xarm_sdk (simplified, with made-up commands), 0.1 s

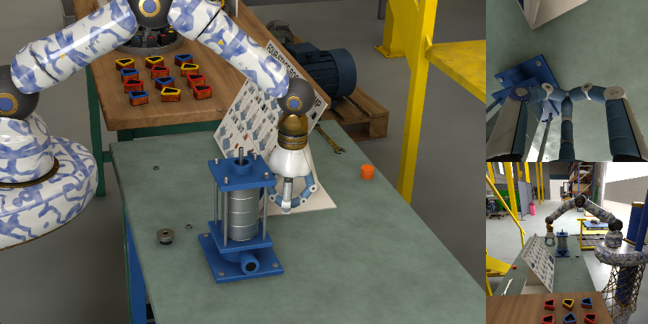R 525 -299 90, -3 1 -100, 38 -92 -2, 8, tips 0 -11 132, 11 6 132, -10 6 132. Base. Camera -295 -1477 958, 46 76 -47, 86 -51 2
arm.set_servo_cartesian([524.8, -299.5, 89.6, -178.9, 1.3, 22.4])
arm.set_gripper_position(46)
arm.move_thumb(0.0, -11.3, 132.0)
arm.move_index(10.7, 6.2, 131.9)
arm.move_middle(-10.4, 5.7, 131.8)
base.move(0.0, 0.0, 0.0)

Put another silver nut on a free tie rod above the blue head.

arm.set_servo_cartesian([519.9, -298.6, 140.3, -178.9, 1.3, 22.9])
arm.set_gripper_position(0)
arm.move_thumb(0.0, -8.6, 130.4)
arm.move_index(6.8, 4.1, 129.6)
arm.move_middle(-5.5, 3.8, 128.8)
base.move(-0.1, 0.1, 0.0)
